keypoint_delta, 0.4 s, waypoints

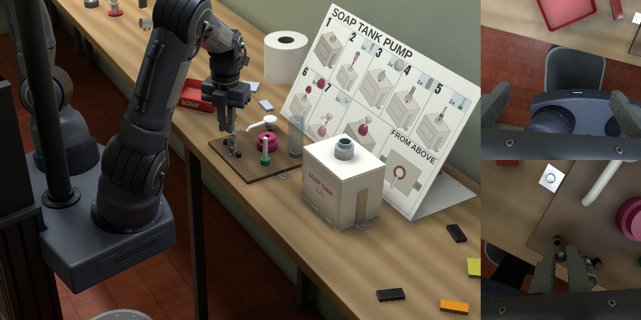R -45 962 1580, 0 100 0, 91 0 -41, 12. L -217 726 1750, 0 100 0, 62 0 -78, 110. Base. Camera 1024, -1 56 83, 100 1 0

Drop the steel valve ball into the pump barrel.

R606428398505500499497500503 L500500499501500501501500501 B500500500
